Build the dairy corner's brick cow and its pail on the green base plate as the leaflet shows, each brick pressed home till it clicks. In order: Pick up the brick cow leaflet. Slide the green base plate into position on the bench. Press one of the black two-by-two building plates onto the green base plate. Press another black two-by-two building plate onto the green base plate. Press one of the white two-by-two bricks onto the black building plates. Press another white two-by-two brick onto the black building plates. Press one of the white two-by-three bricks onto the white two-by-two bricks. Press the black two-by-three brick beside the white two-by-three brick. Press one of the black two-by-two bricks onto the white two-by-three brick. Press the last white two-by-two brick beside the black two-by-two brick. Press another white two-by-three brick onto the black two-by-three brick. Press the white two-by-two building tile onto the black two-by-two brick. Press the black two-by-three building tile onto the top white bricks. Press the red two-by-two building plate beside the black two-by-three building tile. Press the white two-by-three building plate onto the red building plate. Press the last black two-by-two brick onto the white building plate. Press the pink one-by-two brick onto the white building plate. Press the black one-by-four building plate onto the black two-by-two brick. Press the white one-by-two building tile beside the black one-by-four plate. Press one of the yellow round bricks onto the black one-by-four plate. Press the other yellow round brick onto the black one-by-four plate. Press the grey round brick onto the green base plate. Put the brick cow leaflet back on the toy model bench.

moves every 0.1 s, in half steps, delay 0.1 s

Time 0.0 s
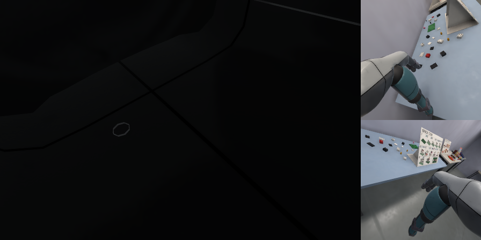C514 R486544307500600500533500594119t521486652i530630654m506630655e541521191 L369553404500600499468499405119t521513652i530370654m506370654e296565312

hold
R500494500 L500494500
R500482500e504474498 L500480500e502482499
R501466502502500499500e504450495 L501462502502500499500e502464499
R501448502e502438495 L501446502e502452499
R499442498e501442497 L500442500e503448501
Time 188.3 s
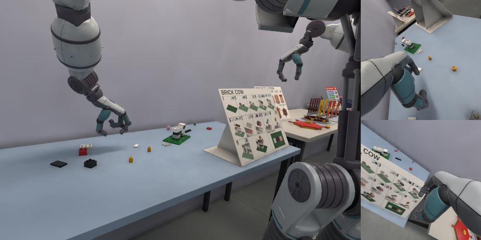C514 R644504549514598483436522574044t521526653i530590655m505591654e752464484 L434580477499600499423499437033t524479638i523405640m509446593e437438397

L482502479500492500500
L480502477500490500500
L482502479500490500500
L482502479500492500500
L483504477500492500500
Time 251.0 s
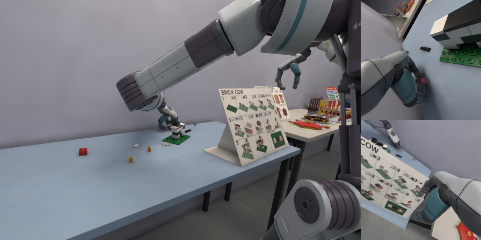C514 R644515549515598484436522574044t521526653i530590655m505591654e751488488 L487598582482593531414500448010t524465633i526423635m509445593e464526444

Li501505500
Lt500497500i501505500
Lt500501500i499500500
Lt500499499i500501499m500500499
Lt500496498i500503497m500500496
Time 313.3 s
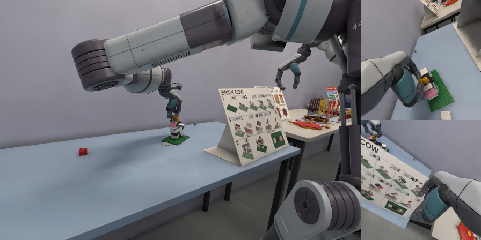C514 R644516549515598484436522574044t521526653i530590655m505591654e751489488 L496570535503600502459503409002t524460633i527431635m509444579e446506403

L501508501
L500508500
L499510499
L499512499
L499510499499500501500
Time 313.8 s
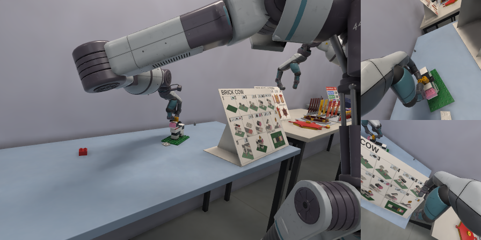C514 R644516549515598484436522574044t521526653i530590655m505591654e751489488 L496572535503600502459503409002t524460632i527431635m509444579e446507403

hold
hold
L500504500t502490497i502510495
L500498500t501497499i501504499
Lt500501500i500499500
hold
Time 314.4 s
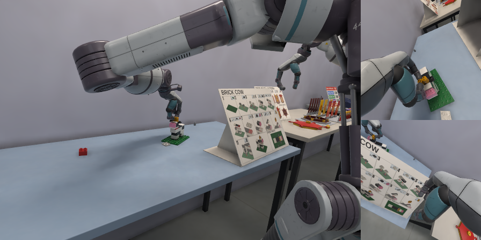C514 R644516549515598484436522574044t521526653i530590655m505591654e751489488 L496572535502600502459502409002t524460633i527430635m509444579e446507404

Lt500500499
Lt500501500i500499500
Lt500503500i499497500
L500496500t500507501i498491500m500501504
L500476500t500509500i498487499m500501508
L501456501t501505500i499491499m500502509
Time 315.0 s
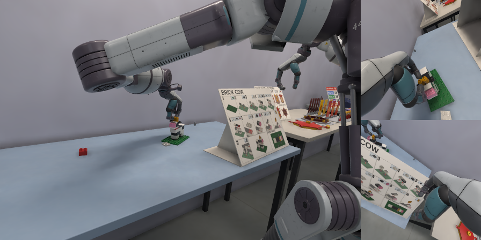C514 R644516549515598484436522574044t521526653i530590655m505591654e751489488 L496571535502600502459502409012t524467633i526423635m509445581e446507404

L510448510500496500500t501500500i500496500m500500508
L521456521500490500500m500500506
L538474547500478500500t500497500
L555490569500468500500m500500502
L569500586500460500500
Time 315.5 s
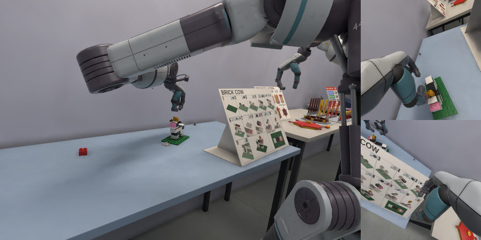C514 R644515549515598484436522574044t521526653i530590655m505591654e751489488 L501560542502600502470503405017t524468633i526416635m509446592e447508409

L576502596500454500500
L580502598501454501500
L578500595501456501500
L565500579503466503500
L548502559501478504500m500500501
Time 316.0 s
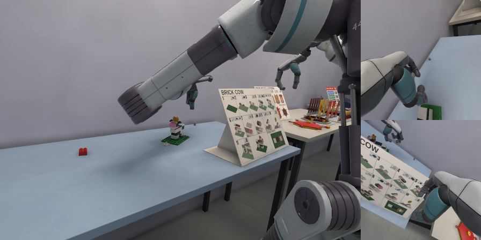C514 R644516549515598484436522574044t521526653i530590655m505591654e750489489 L522560567503600502509502400016t524467633i526416635m509446592e468535437

L527502533500488503500
hold
hold
L500502497
hold
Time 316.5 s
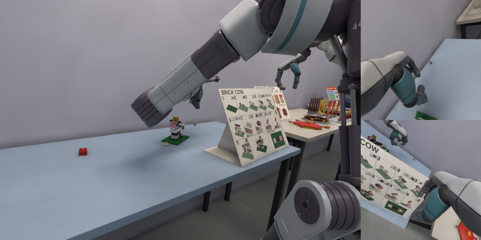C514 R644515549515598484436522574044t521526653i530590655m505591654e751489488 L526560573501600502516502401015t524467633i526416635m509446593e477540447

hold
hold
L500502500
hold
hold
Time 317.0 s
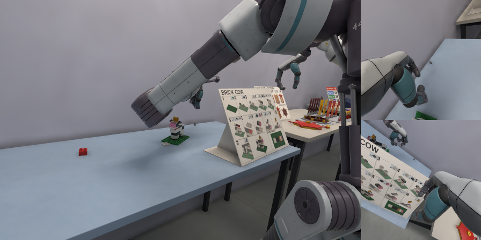C514 R644515549515598484436522574044t521526653i530590655m505591654e751489488 L526561573501600503516502401015t524467633i526416635m509446593e477540447

hold
L501500501e494492500
Le473470504
L500500500e456450507
Le450442507
L499500499e453440507
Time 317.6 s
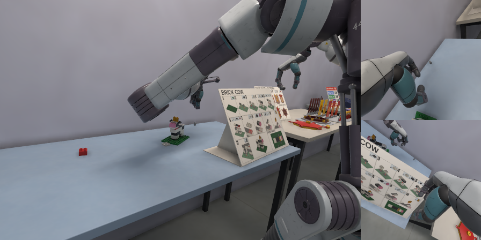C514 R644516549515598484436522574044t521526653i530590655m505591654e751489488 L527561573500600503516503401015t524467633i526416635m509446593e470531448

Le458440508
L499500499e462440510
Le465442510
L499500499500500497500e470442510
Le473444510
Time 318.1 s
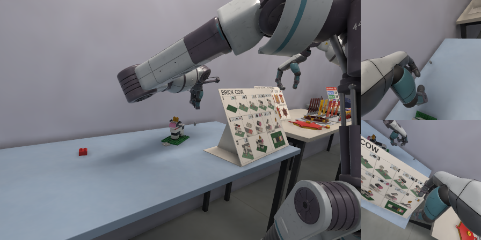C514 R644516549515598484436522574044t521526653i530590655m505591654e751489488 L527561573500600503516503401015t524467633i526416635m509446593e460516451

Le476444513
L500502497499500499500e479448513
L500500500e482448513
Le484450513
L499500499e487452513
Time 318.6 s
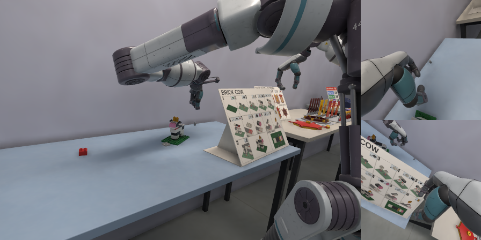C514 R644515549515598484436522574044t521526653i530590655m505591654e751489488 L527561573500600503516503401015t524467633i526416635m509446593e456504454

L499502499499498499500e487452513
Le489452514
Le491456514
L501500499e492456511
Le493454513
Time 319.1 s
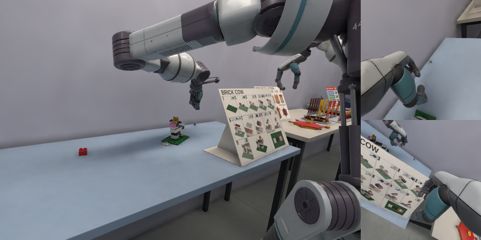C514 R644516549515598484436522574044t521526653i530590655m505591654e751489488 L527561573501600503517503401015t524467633i526416635m509446593e453492457

Le496456513
Le496458513
Le497456514
L501502499499500499500e497458514
Le500456514
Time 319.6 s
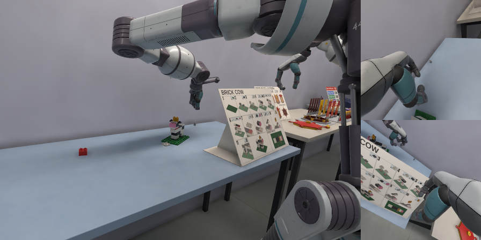C514 R644516549515598484436522574044t521526653i530590655m505591654e751489488 L527561573500600503516503401015t524467633i526416635m509446593e452481461

Le503456517
L500500500e503460514
Le503478508
hold
hold
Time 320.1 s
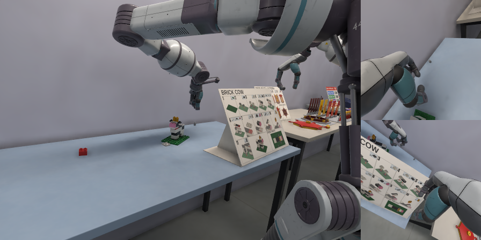C514 R644515549515598484436522574044t521526653i530590655m505591654e751488488 L527561573501600503516503401015t524467633i526416635m509446593e452471464

hold
L500504511500492497500
L503510523501482496500
L506518534500472494500
L506522540501466493500
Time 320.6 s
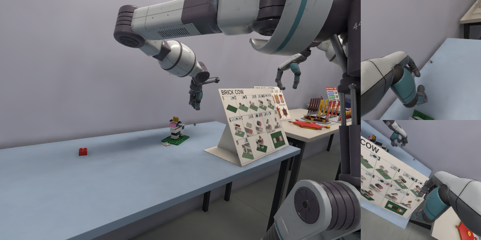C514 R644515549515598484436522574044t521526653i530590655m505591654e751488488 L527561575502600503522503403015t524467633i526416635m509446593e453472466

L506522540501462493500e531520542
L506520537504460493500e531520542
L506518537506460494500
L504520533506460494500
L506516534506458494500
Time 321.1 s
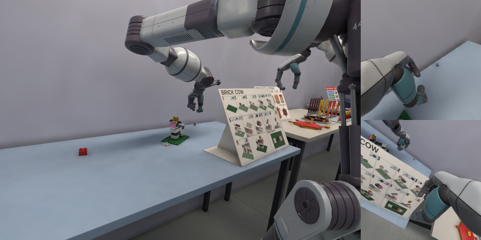C514 R644516549515598484436522574044t521526653i530590655m505591654e751489489 L529567586509599508557502418015t524467633i526416635m509446593e463479478

L506518531506458494500
L506518531506460494500e538522538
L506518531507460496500e541520538
L506516531507458496500e544524538
L507518530506458497500e545528537
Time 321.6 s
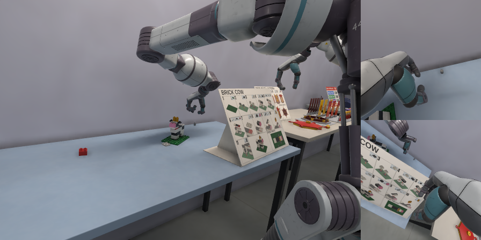C514 R644515549515598484436522574044t521526653i530590655m505591654e751489488 L530571594511598517581501442015t524467633i526416635m509446593e471485486

L507520530507460499500e548528537
L508518531508460497500e551528537
L508516534510460499500e555528535
L508520534508460500500e561530538
L508522537508458500500e566530538
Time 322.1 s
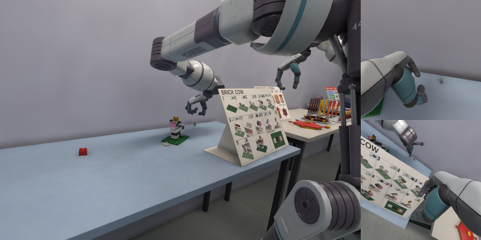C514 R644515549515598484436522574044t521526653i530590655m505591654e751489488 L532576604506596529598500480015t524467633i526416635m509446593e487494497

L508524540508458500500e572530538
L510528541510460501500e578530538
L508534542508464503500e583530535
L506540540506478503500e574528528
L501540533e554520517
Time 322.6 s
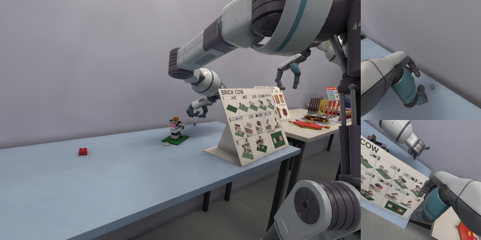C514 R644516549515598484436522574044t521526653i530590655m505591654e751489488 L534583613496593536599500513015t524467633i526416635m509446593e503500505

L499528516
L499508507
hold
hold
L497508511501500499500
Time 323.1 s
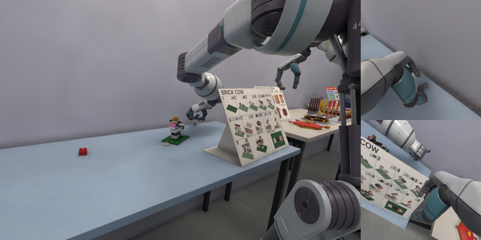C514 R644515549515598484436522574044t521526653i530590655m505591654e751488488 L534588618494593536599501516015t524467633i526416635m509446593e510503508

L496516524
L496526524
L497530517
L499532507
L499526501
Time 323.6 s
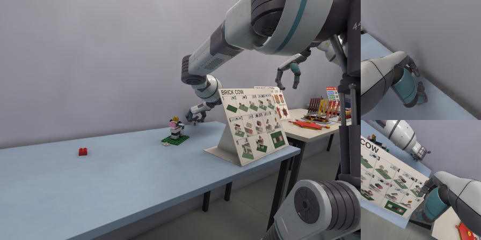C514 R644516549515598484436522574044t521526653i530590655m505591654e751489488 L533593622494593536599500516015t524467633i526416635m509446593e516505509

L500514500
L500504500
hold
L499502499500498500500
L500500500
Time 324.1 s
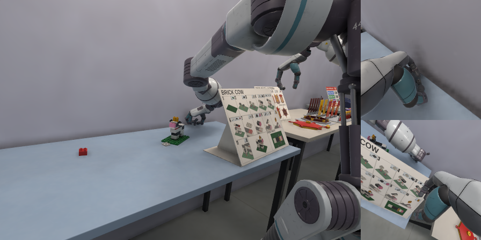C514 R644515549515598484436522574044t521526653i530590655m505591654e751488488 L533596622494593537599500516015t524467633i526416635m509446593e518507509

hold
hold
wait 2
L500498500
hold
hold
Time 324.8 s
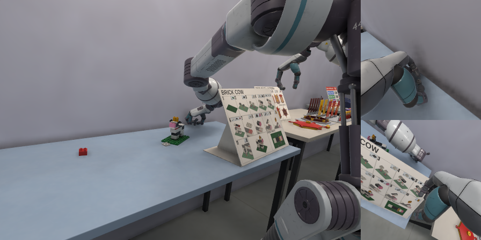C514 R644516549515598484436522574044t521526653i530590655m505591654e751488488 L533596622494593537599500517015t524467633i526416635m509446593e518507509

hold
L501500499t500499500i500502500
Lt500495500i500505500
L501500499
Li501505500
Li501505500
Li501505500
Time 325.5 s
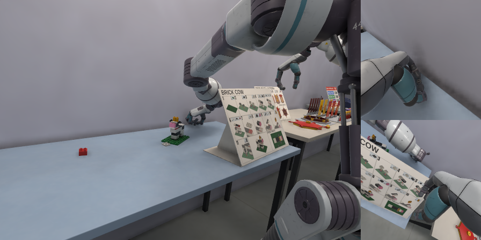C514 R644516549515598484436522574044t521526653i530590655m505591654e751488488 L533596622494593537599500517009t524463633i526421635m509446593e518507509

Lt500499500i500505500
Lt500498500i500505500
Lt500496500i500505500
Lt500499499i500502499
Lt500494497i501506496m500500497
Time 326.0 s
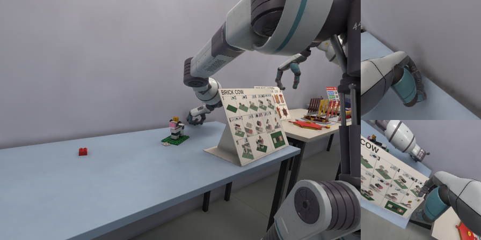C514 R644516549515598484436522574044t521526653i530590655m505591654e751488488 L533596622494593537599500517003t524461633i527428636m509446593e518507509

L500500500t501489495i502510494m500501496
Lt501487495i502511494
Lt502487495i503513494m500500496
Lt502487495m500500496
Li502514493m500500496
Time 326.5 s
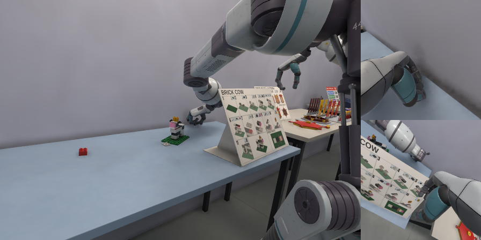C514 R644516549515598484436522574044t521526653i530590655m505591654e751489488 L533596622494593537599500517001t524459632i527429635m509447589e518507509

Lm500500496
L500498500
L500488500m500500496
L500476500
L500468500m500499497e483480503
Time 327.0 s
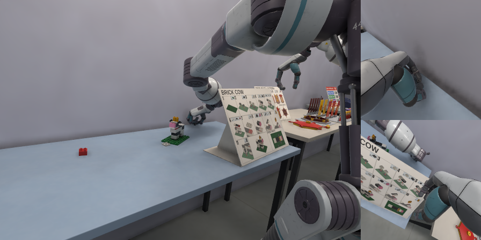C514 R644516549515598484436522574044t521526653i530590655m505591654e751489488 L533595622494593537599500517001t524459633i527429636m509446583e517507509

L500472500e484480504
L500482500e490488501
Lm500499498
hold
hold
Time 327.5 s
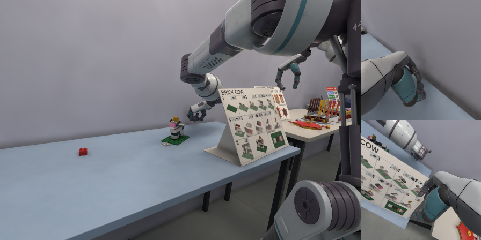C514 R644515549515598484436522574044t521526653i530590655m505591654e751489488 L533589622494593537599500517002t524459633i527429636m509445580e514503509

hold
hold
Le500490503
Le500472511
L500500500e503458517
L500502497e506454517
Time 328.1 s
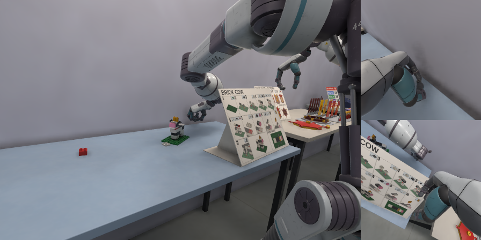C514 R644515549515598484436522574044t521526653i530590655m505591654e751489488 L533589622494593537599500517002t524459633i527429636m509445578e514501510

Le508454517
Le510456518
Le513456518
L501500499e518456518
Le521454518
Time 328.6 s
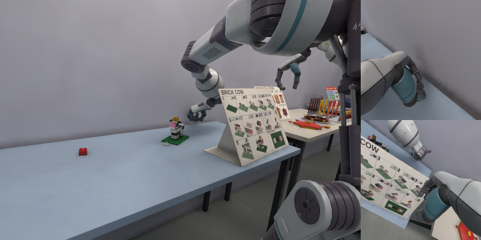C514 R644516549515598484436522574044t521526653i530590655m505591654e751489488 L533590622494592537599500517002t524459633i527429636m509445578e516489515

Le524458518
L500502497e525460517
Le530460516
L499498499499498499500e533462516
L500500500e531466514
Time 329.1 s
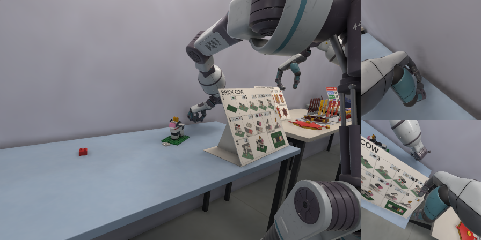C514 R644515549515598484436522574044t521526653i530590655m505591654e751488488 L533590622494592538599500516002t524459633i527429636m509445578e523478519

Le521480510
hold
hold
L499500499
hold
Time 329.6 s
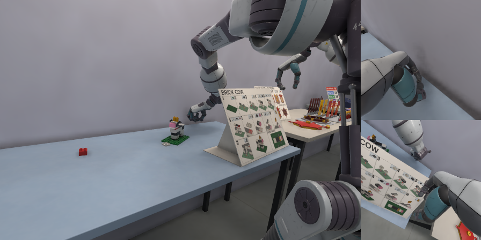C514 R644515549515598484436522574044t521526653i530590655m505591654e751489488 L533589622494593537599499517002t524459633i527429636m509445578e527473521

L499498499499502501500
L494492486499506501500e470488493
L489484472500514500500e435478483
L483476460501526499500e402470470
L482468456501538499500e384470457
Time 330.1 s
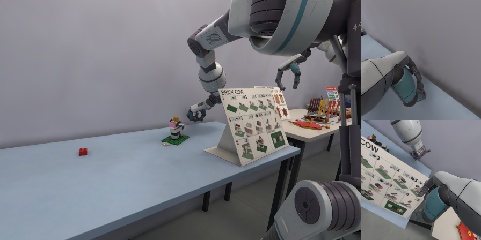C514 R645516549515598484436522574044t521526653i530590655m505591654e751489488 L532588619495593537599500512002t524459633i527429636m509445578e521471520

L482472453500544497500e377480445
L484472456500546497500e378490438
L485472459500548497500e383500431
L484476459501548499500e387510423
L482472462503548497500e394512416
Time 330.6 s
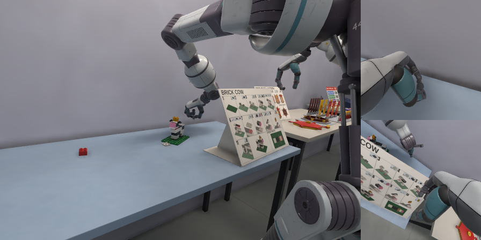C514 R644516549515598484436522574044t521526653i530590655m505591654e751489488 L528581607509593535596500474002t524459633i527429636m509445578e491467506

L483472458501548496500e400514414
L482470456503546497500
L482474456503544497500
L486472466503536497500
L490482470500526497500
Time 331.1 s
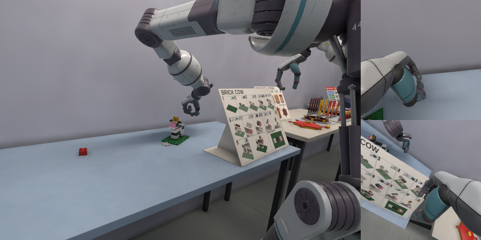C514 R644515549515598484436522574044t521526653i530590655m505591654e751489488 L524574596523593529578501437002t524459633i527429636m509445578e467467486

L494490483
L497496494
hold
L500502500
hold
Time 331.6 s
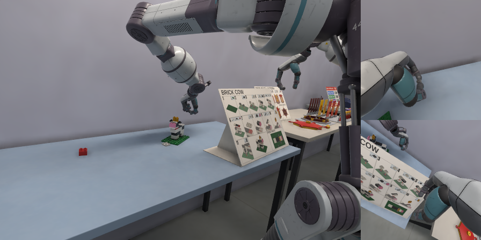C514 R644516549515598484436522574044t521526653i530590655m505591654e751489488 L523571592527593526570500428002t524459633i527429636m509445578e462465480

L499500501500502500500e496514493
Le490532482
Le489544477
L500498500e489546477
Le489546477
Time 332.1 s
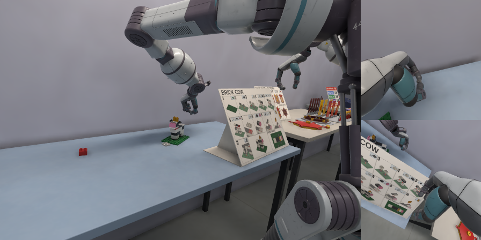C514 R644515549515598484436522574044t521526653i530590655m505591654e751488488 L523571592527593525569500428002t524459633i527429636m509445578e460470477

Lt503487495i503514491e492546477
L499498501e494544477
Le496544479
L499500501e497546480
Le497546480
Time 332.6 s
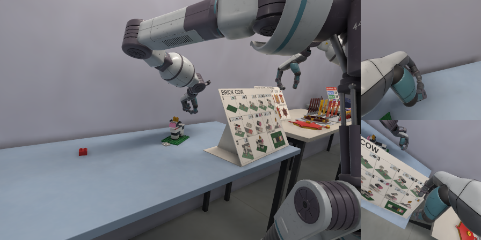C514 R644515549515598484436522574044t521526653i530590655m505591654e751488488 L523571592527593525569499428002t525459633i527429636m509445578e458482471

L501498501503500500500e500544480
Le503544480
Le504544482
L500502500e504546482
L500502500e506546483
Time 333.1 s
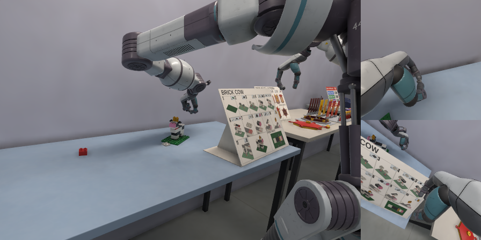C514 R644515549515598484436522574044t521526653i530590655m505591654e751488488 L523571592527593526570500428002t525460633i527429636m509445578e459494466

L500498503501500501500e509546483
Le510546482
Le513548482
Le514548483
L501500501e514548483
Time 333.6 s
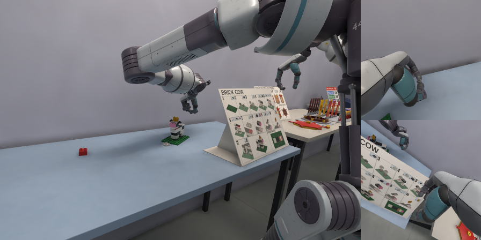C514 R644515549515598484436522574044t521526653i530590655m505591654e751489488 L522571592527593526570500428002t525460633i527429636m509445578e461506462

Le516544484
hold
L500498500
hold
hold
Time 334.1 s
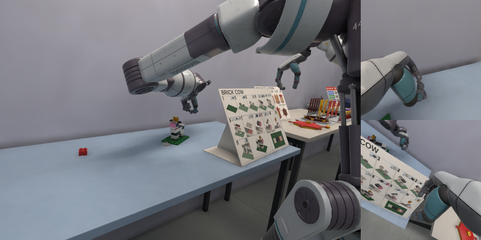C514 R644515549515598484436522574044t521526653i530590655m505591654e751488488 L523571592527593526570499428002t525460633i527429636m509445578e464514459

hold
L486498483501510501500
L472496463501522501500
L458494446501534501500
L452492438501544499500
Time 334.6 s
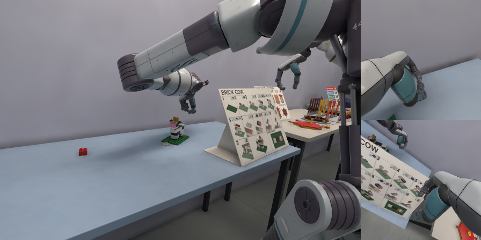C514 R644516549515598484436522574044t521526653i530590655m505591654e751489488 L519571587528593524562501422002t525460633i527429636m509445578e460511455

L451492436501550499500
L453494442501550499500
L456500445503550497500
L456504448503550497500
L460510455503546497500e475442472
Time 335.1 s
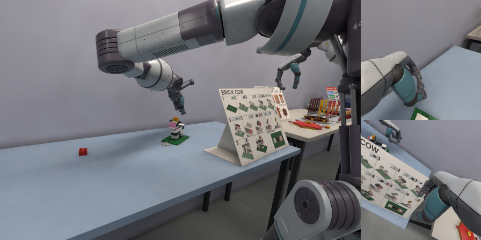C514 R644516549515598484436522574044t521526653i530590655m505591654e751489488 L507571571535593510522502402002t525460633i527429636m509445578e446496437

L463516460501540499500
L466522463501538499500
L469528466501538499500
L472536466501538499500
L469546460501538499500
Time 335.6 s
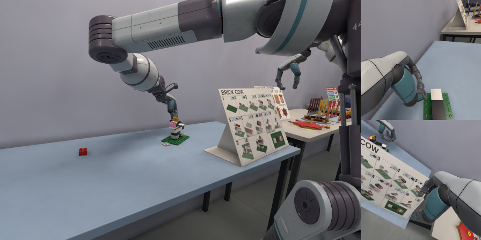C514 R644515549515598484436522574044t521526653i530590655m505591654e751489488 L499576560537593498484504401002t525460633i527429636m509445578e443487432

L468560453501540499500
L476566456501530499500
L492562469
L499540484
L500516494
